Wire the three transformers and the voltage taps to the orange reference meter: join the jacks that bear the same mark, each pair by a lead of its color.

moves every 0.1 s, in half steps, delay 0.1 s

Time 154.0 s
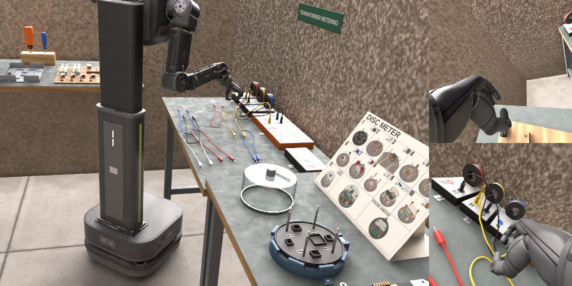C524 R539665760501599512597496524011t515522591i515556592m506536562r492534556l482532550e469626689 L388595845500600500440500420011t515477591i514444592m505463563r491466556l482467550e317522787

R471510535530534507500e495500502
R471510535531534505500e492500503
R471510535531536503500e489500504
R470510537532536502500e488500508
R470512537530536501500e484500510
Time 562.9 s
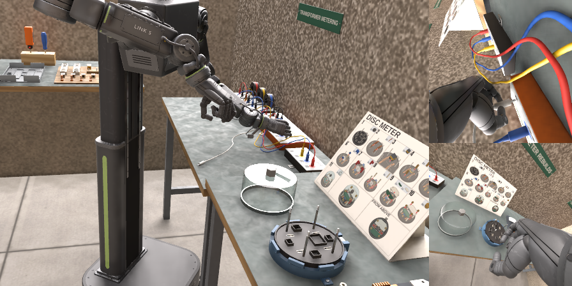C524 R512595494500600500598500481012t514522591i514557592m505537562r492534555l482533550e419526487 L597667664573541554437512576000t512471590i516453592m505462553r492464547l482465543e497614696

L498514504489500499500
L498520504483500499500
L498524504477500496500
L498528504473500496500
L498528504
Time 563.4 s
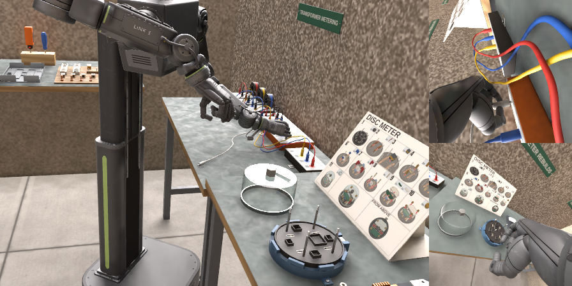C524 R511595494501600500598499481012t514522591i514557592m505537562r492534555l482533550e419526487 L597669665574545550437521574000t509469589i515452592m505462553r492464547l482465543e496615695

L500524504489500499500
L498520504
L498516504501500503500
L499506502514500504500
L500496500524500504500
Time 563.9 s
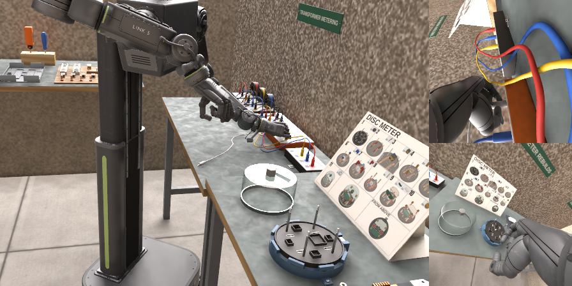C524 R511595494501600500598499481012t514522591i514557592m505537562r492534555l482533550e419526487 L597671665574548547437527573000t507468588i515452592m505462553r492463547l482465543e496616694

L500494500524500504500
hold
hold
hold
hold
L499496502t510475481i507527477
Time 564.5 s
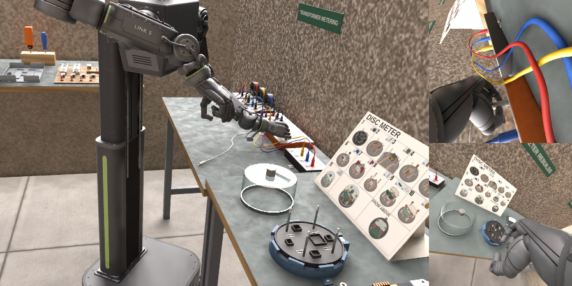C524 R512595494500600500598500481012t514522591i514557592m505537562r492534555l482533550e419526487 L597670665573544552436517575000t509468589i516452592m505462553r492464547l482465543e495616694

Lt508479485i505524482m500500499r500500499l500499499
L499494502t507482489i504521486
L499492502t506486492i503517490m500499498r500499498
L499490502t506491496i502513494
Lt505492496i502510495m501500500r499500500
L498492504t504493497i501509496m500501501
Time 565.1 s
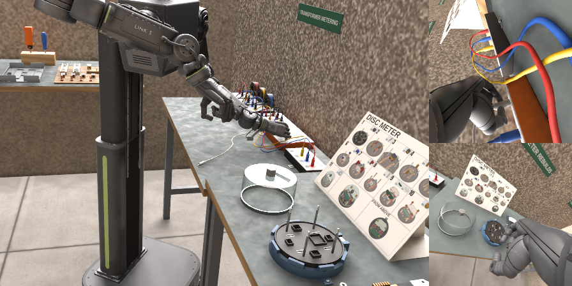C524 R512595494500600500598500481012t514522591i514557592m505537562r492534555l482533550e419526488 L597670664573544552436516575001t512471591i516453593m505461551r492463546l482464542e495616694

Lt502494497i499507496l500500501
Lt501494498i496507496m500500502r500501501l500501501
Lt501495498i500507496m500500502r500501502l501501502
Lm500501503
L497496501t501495498i501506497
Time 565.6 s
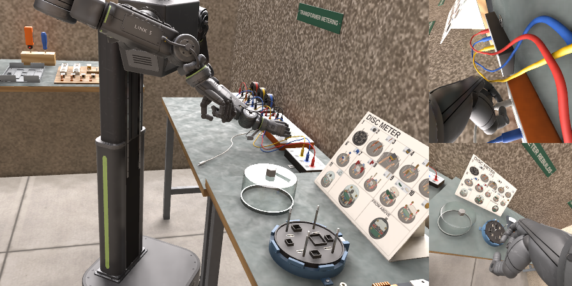C524 R512595494500600500598500481012t514522591i514557592m505537562r492534555l482533550e419526488 L597669665573543552436516575002t514472591i516453593m505462553r491464548l482465543e495615695

L489494495t501497499i500502498m500501503r500501502l501501502
L479488488t500502499i499496498m500500505r501502503l501502503
L464468477t500505499i499492498m500501506r500501506l500501505
L452448469499500502500t500506500i499491499m500500504r500500504l500500503
L439436459493500510500t500504500i499494500m500500503r500500503l500500503e474476539
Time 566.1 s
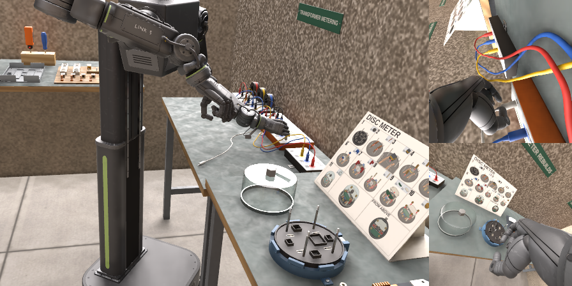C524 R512595494500600500598500481012t514522591i514557592m505537562r492534555l482533550e419526488 L593666662573544552436516575007t514475590i515448592m505464560r492466553l482467548e493615696

L429438454487500518500r500500502e480468544
L422458454479500528500
L421478455476500533500
L423496456473500536500
L425502457472500538500
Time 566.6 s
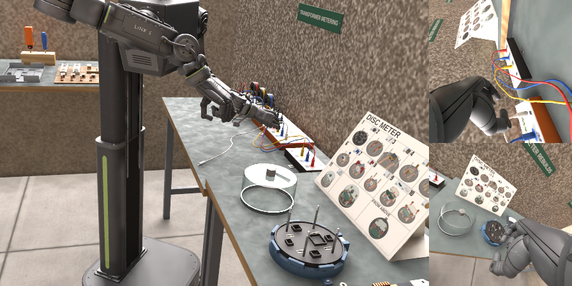C524 R512595494500600500598500481012t514522591i514557592m505537562r492534555l482533550e419526487 L578657652564561546434514573012t514477590i514443592m505464562r492466555l482467550e489609704

L427506458470500537500
L427508458470498537500
L427510458470498537500
L426510460470498537500
L426510460470498537500
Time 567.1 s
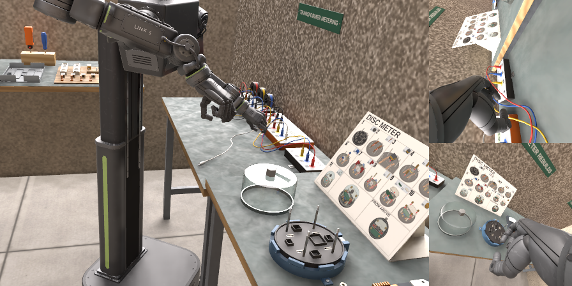C524 R512595494500600500598500481012t514522591i514557592m505537562r492534555l482533550e419526487 L561659642544585531429511570012t514477590i514443592m505464562r492466555l482467550e487606707

L428510461469498534500
L429510459469496534500
L428512461469496534500
L429512459469496534500e492494507
L428514461467496533500
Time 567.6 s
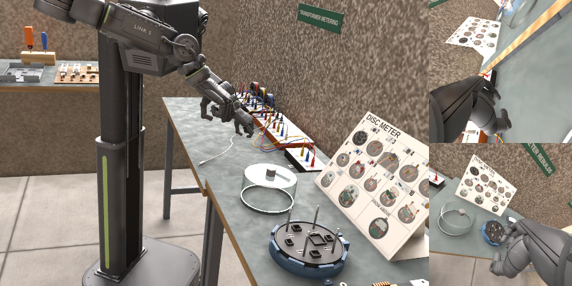C524 R512595494500600500598500481012t514522591i514557592m505537562r492534555l482533550e419526487 L545662633519598510425508566012t514477590i514443592m505464562r492466555l482467550e484605708

L428514461467496533500
L428512461467496533500
L428512461467496533500
L428514461465496533500
L428516461465494533500
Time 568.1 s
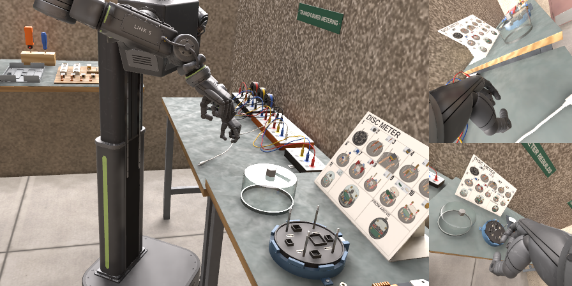C524 R512595494500600500598500481012t514522591i514557592m505537562r492534555l482533550e419526487 L528665623495599487422504562012t514477590i514443592m505464562r492466555l482467550e480604709

L428516461465494533500
L428518461466494531500
L431522464467494529500
L444534472472496522500
L463540481479496517500
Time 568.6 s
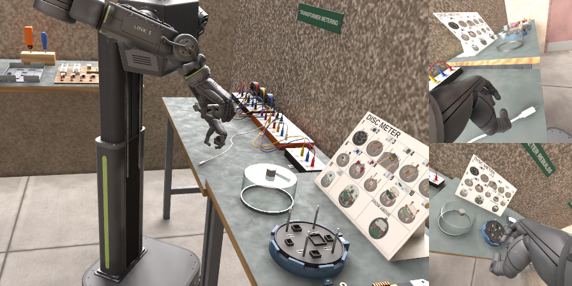C524 R512595494500600500598500481012t514522591i514557592m505537562r492534555l482533550e419526487 L512669614474589462419501558012t514477590i514443592m505464562r492466555l482467550e476604708

L480532491
L491518496
hold
hold
hold
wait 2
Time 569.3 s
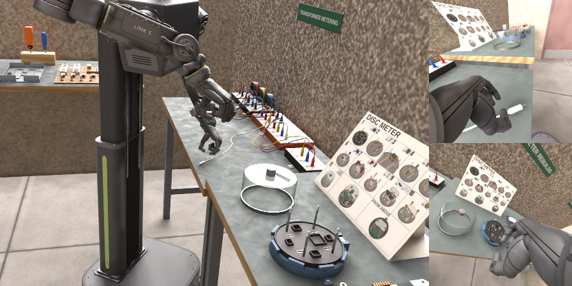C524 R512595494500600500598500481012t514522591i514557592m505537562r492534555l482533550e419526487 L509674611470585456418500557012t514477590i514443592m505464562r492466555l482467550e476606706

L501500503
hold
L501500503
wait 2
L489520486
L481540474
L477554468
L483552475
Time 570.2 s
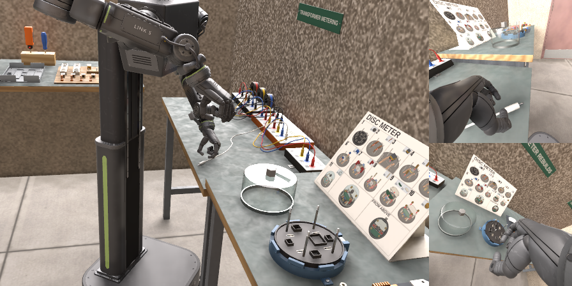C524 R512595494500600500598500481012t514522591i514557592m505537562r492534555l482533550e419526487 L507678609470585456418500557012t514477590i514443592m505464562r492466555l482467550e475608704

L489536486
L495518496
hold
hold
Lm500500501
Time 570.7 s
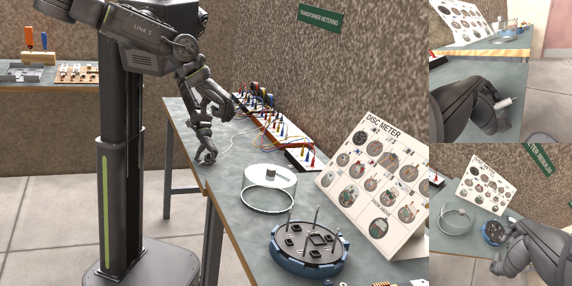C524 R512595494500600500598500481012t514522591i514557592m505537562r492534555l482533550e419526487 L505683606470585456418500557011t514477590i514443591m505464562r492466555l482467550e473612699

Lt500498501i500502501
Lt500496501i500505501
hold
Lt500496500i501505500
Li501505500
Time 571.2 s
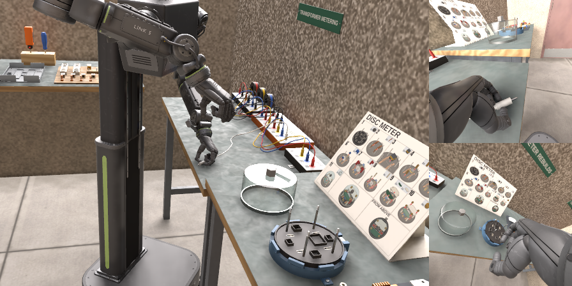C524 R512595494500600500598500481012t514522591i514557592m505537562r492534555l482533550e419526487 L505683606470585456418500557006t515474591i515448592m505464562r492466555l482467550e473612699

Li500505500
Lt499500500i500505500
Lt499501499i500501499
Lt500497498i501504498m500500498r500500499l500500499
Lt500493497i501506496m500500497r500500497l500500498
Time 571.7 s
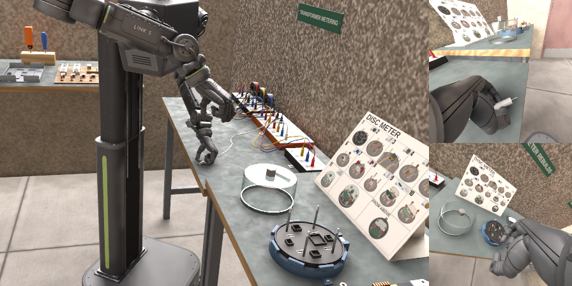C524 R512595494500600500598500481012t514522591i514557592m505537562r492534555l482533550e419526487 L505683606470585456418500557004t515474590i515452591m505464562r492466555l482467550e473612699

Ll501500498
L499492502t500492497i501507497m500500497l501500498
L499482502r500500498l501499498
L499468502t500494498i501506498m500500497r500500498
L499460502t501496499i501504498r500500498l500500498
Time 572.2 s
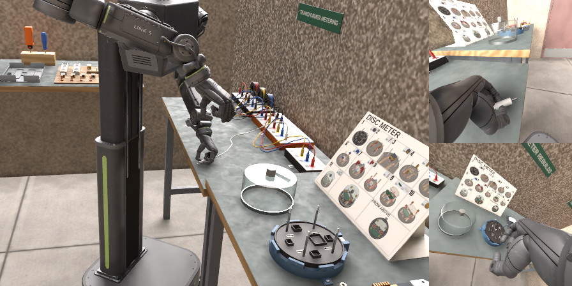C524 R512595494500600500598500481012t514522591i514557592m505537562r492534555l482533550e419526487 L505682606470585456418500557002t515472590i515453591m506464558r492466552l483467547e473612699

L499454502t501497499i501503498m500500497r500500498l500500498
L499454502
L499468502m500499498r500499499l500499499
Lr500499499
hold
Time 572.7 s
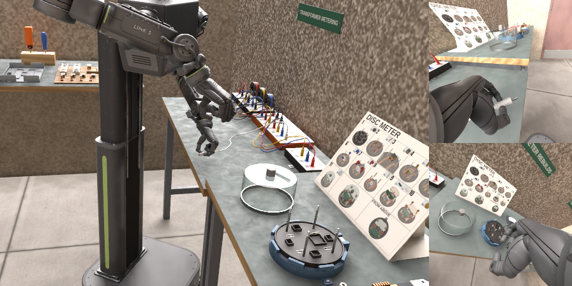C524 R512595494500600500598500481012t514522591i514557592m505537562r492534555l482533550e419526487 L505673606470585456418500557003t515473590i516452591m506463554r492465549l482466544e471609702

hold
L515490505506504496500t500496499i500505498m500500501
L533482510513508491500t501493498i501507497r500499499
L556472517521512483500t501493497m500500499l500499499
L570468521526516477500t501492497i501508496
L580468523529518474500i501508496r500499499
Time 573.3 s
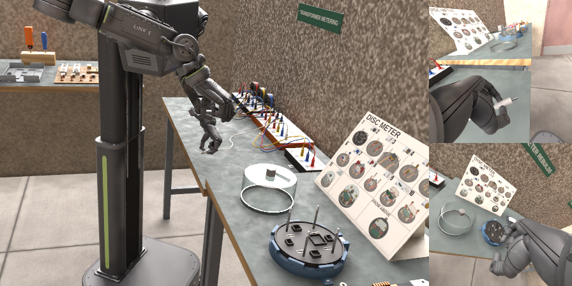C524 R512595494500600500598500481012t514522591i514557592m505537562r492534555l482533550e419526487 L510671607472589463420500560002t515472590i516453592m506463555r492464548l482465544e475609703

L581470524530520472500
L581474524531520470500
L581476524529520469500
L581478524529520469500
L581478524528518467500
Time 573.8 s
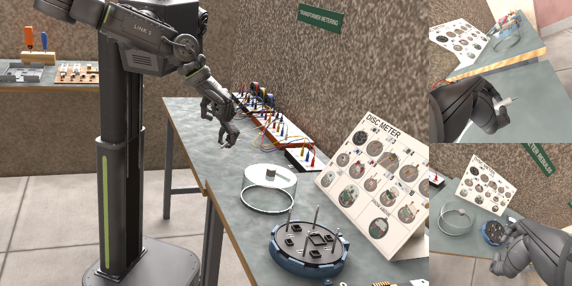C524 R512595494500600500598500481012t514522591i514557592m505537562r492534555l482533550e419526487 L528665613489598487430502571002t515472590i515453592m506463553r492463547l482465543e488609704

L581480526527518466500
L581482526525518465500t501491496i502509495l500500499
L581482526525520465500t501492497i502508496
L581482526525520465500t501491496
L581484526523518464500
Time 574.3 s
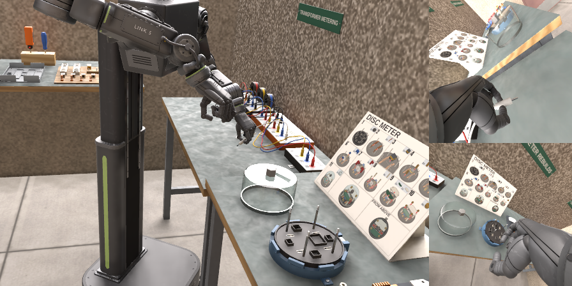C524 R512595494500600500598500481012t514522591i514557592m505537562r492534555l482533550e419526487 L547661619513599506441503581002t515472590i517453592m506463553r492463547l482465543e499608704

L581486526521518463500i500509495
L580486528520518461500
L580486528520518461500
L580486528518518460500t502493497i502508496
L580486528516520461500
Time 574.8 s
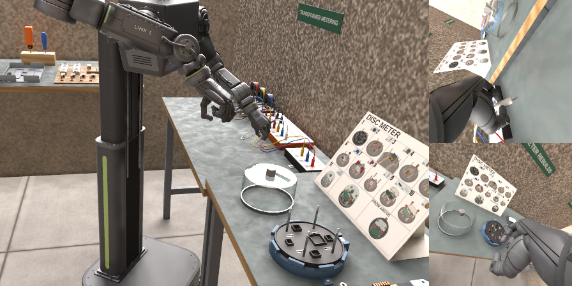C524 R512595494500600500598500481012t514522591i514557592m505537562r492534555l482533550e419526487 L565658624541590518454503589002t515472590i515453592m506463553r492463547l482465542e506605704

L579486529516520461500i501508495
L579486529514518460500t500492497
L579486529513518457500
L580488528513518457500
L582490528510518458500t500490495i502510494
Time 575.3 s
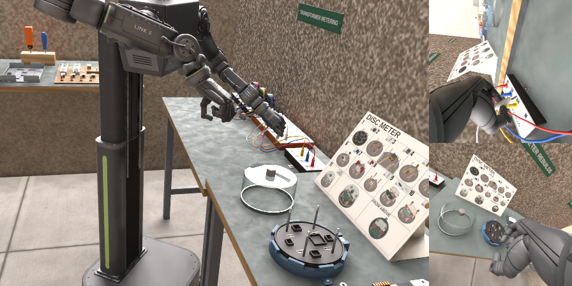C524 R512595494500600500598500481012t514522591i514557592m505537562r492534555l482533550e419526488 L584654630567571520468504595002t516472590i515453592m506463553r492463547l482465542e510603705

L579496529509518460500t501488494i503512493
L570520525508516464500t501486493i503513491
L553548520504512471500t502485493i503514490
L529566513504506482500t502484491i504515489
L510568507501502492500
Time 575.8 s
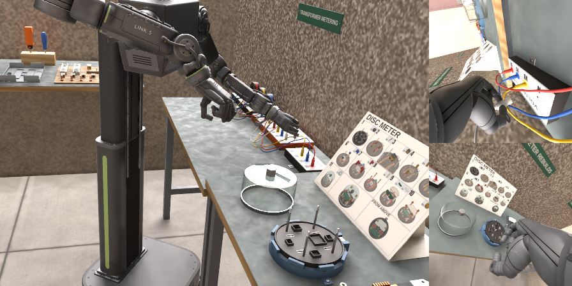C524 R512595494500600500598500481012t514522591i514557592m505537562r492534555l482533550e419526488 L601656635587548514482505598001t516471590i515453592m506463553r492463547l482465542e508608699

L501548503
L499524502t500486493i503514491m500499499
L505506504t500491496i502510495r499500499
L509500504t500493497i502508496
L515500507
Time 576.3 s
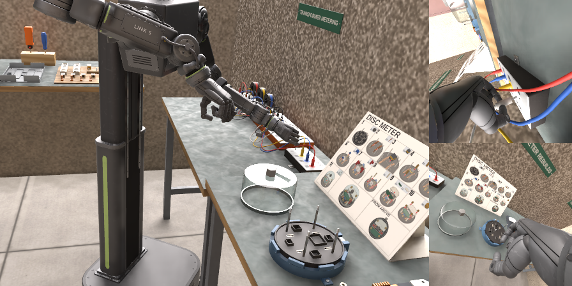C524 R512595494500600500598500481012t514522591i514557592m505537562r492534555l482533550e419526488 L603665636588545513483505598001t516471590i515453592m506462552r492463547l482465542e504616691

L517498506t500492497i501509495
hold
L504498502
L494498499
L489498499
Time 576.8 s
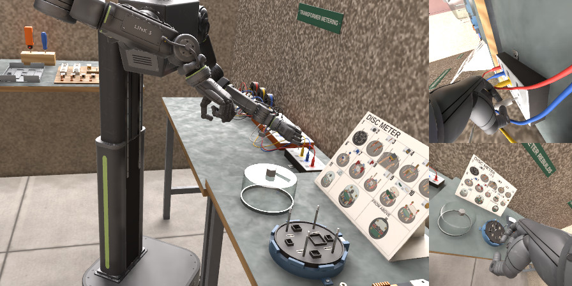C524 R512595494500600500598500481012t514522591i514557592m505537562r492534555l482533550e419526488 L606665637588545513483505598002t515472590i515453592m506462552r491464547l481465542e506615690

L489498499
hold
hold
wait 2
L498498499
L499500497
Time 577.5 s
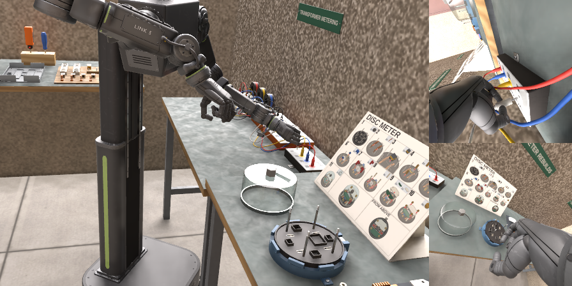C524 R512595494500600500598500481012t514522591i514557592m505537562r492534555l482533550e419526488 L605665637588545513483505598002t515472590i515453592m506462552r491464547l481465542e505616691

hold
L500504500
L499506502
L499508502
L499508502
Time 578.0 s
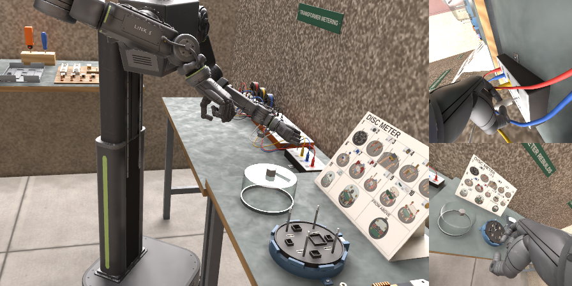C524 R512595494500600500598500481012t514522591i514557592m505537562r492534555l482533550e419526488 L605665636588545513483505598002t515472590i515453592m506462552r491464547l481465542e505616690

L497506501
L498504499
hold
hold
L499500502
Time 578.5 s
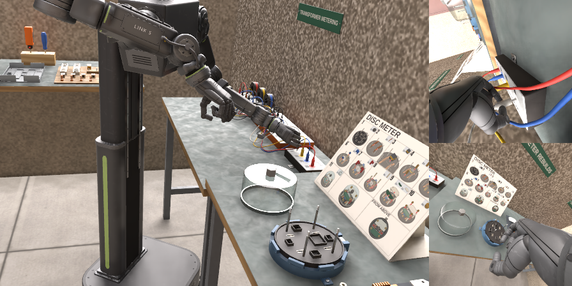C524 R512595494500600500598500481012t514522591i514557592m505537562r492534555l482533550e419526488 L605667636588545513483505598002t514472590i515453592m506462552r491464547l481465542e505617689

hold
Lt501490496i502510494
Lt502486493i503514491m500501501r500500501l500500501
L498502504503500499500t502485492i503515490
L498506504501500498500
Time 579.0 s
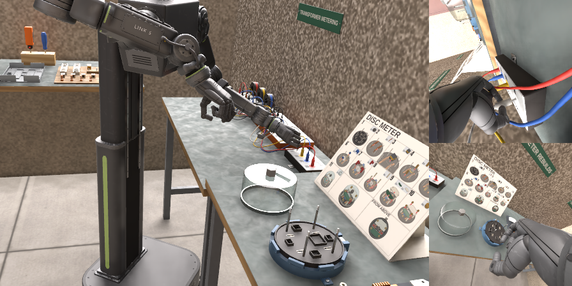C524 R512595494500600500598500481012t514522591i514557592m505537562r492534555l482533550e419526487 L605667636588545513483505598002t514471590i516453592m506462552r491464547l481465542e505617689

L498510504498500499500r500500499
L499514502492500503500t502484492i503516489r500500499
L500516504484500506500t503481489i504519486
L500522504478500510500t504479487i505521484
L500526504475500511500t505477484i505523481
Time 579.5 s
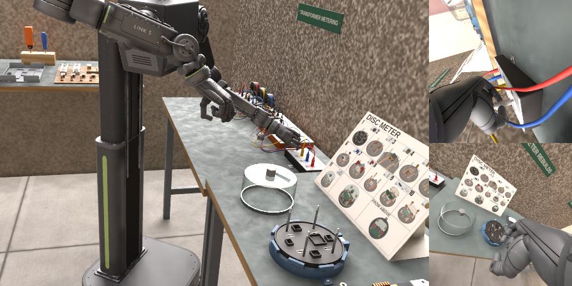C524 R512595494500600500598500481012t514522591i514557592m505537562r492534555l482533550e419526487 L605668636588546512483508598001t513471590i516453592m506463553r491464547l481465543e504618687

L500526504481500507500t506474482i506524479
L498522504t507473479i507526476m500499499
hold
L501514503502500501500
L500504500512500497500
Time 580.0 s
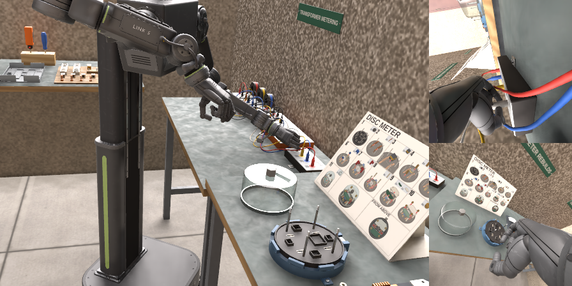C524 R511595494501600500598499481012t514522591i514557592m505537562r492534555l482533550e419526487 L605671636586551506482519596000t508469588i515453592m506462552r491464547l481465543e503619684

L500492500524500491500
L500492500524500491500
L500494500
hold
hold
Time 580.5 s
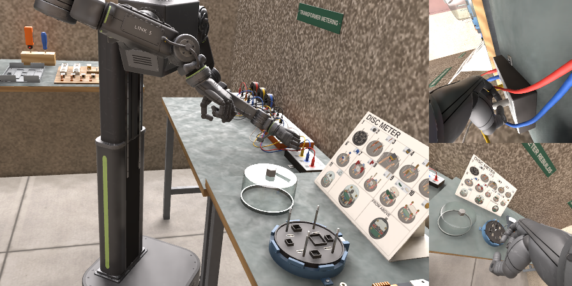C524 R512595494500600500598500481012t514522591i514557592m505537562r492534555l482533550e419526487 L605670636588547511482509598000t511469589i516452592m506462552r491464547l481465543e503619685

hold
hold
L497496501t508475481i507526477l501500499
Lt507478485i506524482
L499494502t506482489i505520486m500500499r500499499l500500499
L499492502t504486492i503517490
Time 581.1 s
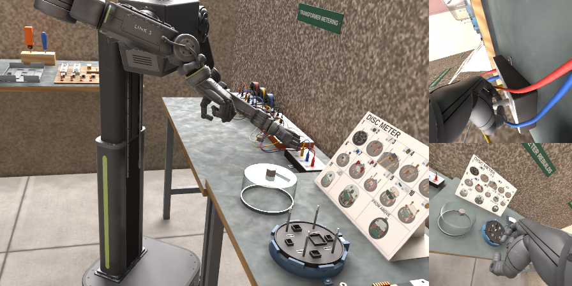C524 R512595494500600500598500481012t514522591i514557592m505537562r492534555l482533550e419526488 L605670636588546512482508598000t512469589i516453592m506462552r491464547l482465542e503619685

L499490502t504490495i503513493
L500490500t503493497i502510495
L500490500t502494498i501509496m500500501
Lt501494498i501508496r500501500
Lt500494498i500507496r500501501l501500501
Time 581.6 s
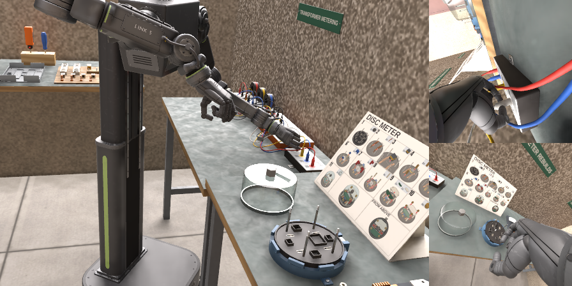C524 R512595494500600500598500481012t514522591i514557592m505537562r492534555l482533550e418526488 L605669636588546512482508598002t515472591i516453593m506462551r491463546l481465542e503618686

Lt500494498m500501502r500501502
Lt500495498i501506497l501501502
L497496503i501505497m500501502
L485494500t499498499i500501498m500501503r500501502l500500502
L472486498t498504500i499492498m500501506r500501503l500501503
L453464496t498509499i499487498m500500507r500502505l501501505
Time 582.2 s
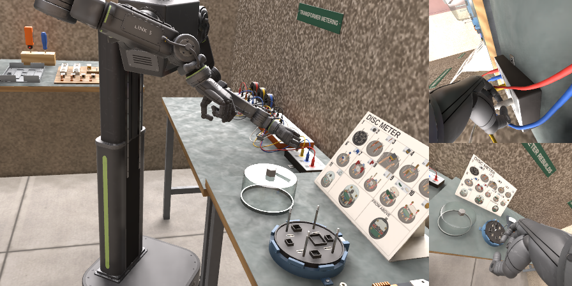C524 R512595494500600500598500481012t514522591i514557592m505537562r492534555l482533550e418526488 L604668636588546512482508598003t515473591i515452593m506463555r491465549l482465545e503618687

L443438496499500502500t499509500i499488499r500501503
L445410501498494510500t500506500m500500503l501501503
L451394506495486520500r500500502
L460396515493478530500e554396593
L467406520492474536500l500500501e558398575
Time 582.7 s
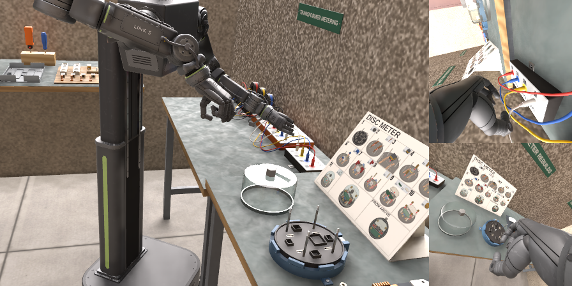C524 R512595494500600500598500481012t514522591i514557592m505537562r492534555l482533550e419526487 L593652636584552515477508597018t514482591i514439591m506464562r492466554l482467549e502609701

L471414524491472540500r500500501e553406557
L473418525489472539500r500500501
L475420526487472538500
L474420528485472537500
L476420529483472536500
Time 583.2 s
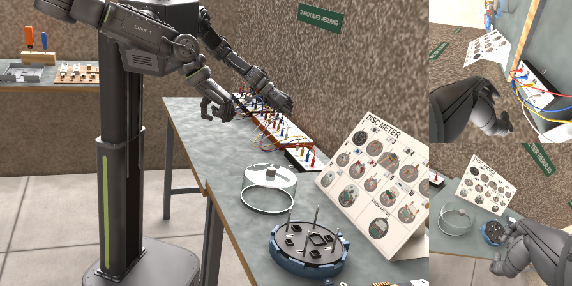C524 R512595494500600500598500481012t514522591i514557592m505537562r492534555l482533550e419526488 L587635641562574525456506589018t514482591i514439591m506464562r492466555l482467550e512589714

L477422527483472536500
L479422528482470536500
L479422528480470535500
L478422529476470533500
L477424527475470530500e522298505
